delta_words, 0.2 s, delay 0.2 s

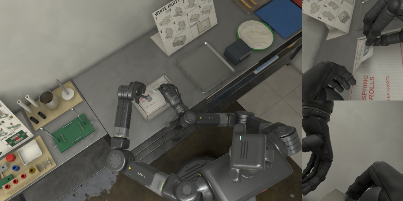R -12 1262 623, -50 50 70, -22 -86 45, 0, tips 15 40 124, 20 50 125, 4 51 125, -12 47 121, -28 49 109. L -123 1290 595, -3 99 -10, -33 -10 -94, 52, tips 15 -14 124, 21 -80 126, 4 -80 126, -12 -81 122, -27 -83 109. Base. Camera 2261, -5 91 40, 100 5 0

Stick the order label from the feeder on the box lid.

R left 3 down 9 away 1 tipaway 0t500511496i499491496m500495498l500501500 L right 1 away 1 close 1t500500500i500500500m500500500r500500500l500500500 B500500500
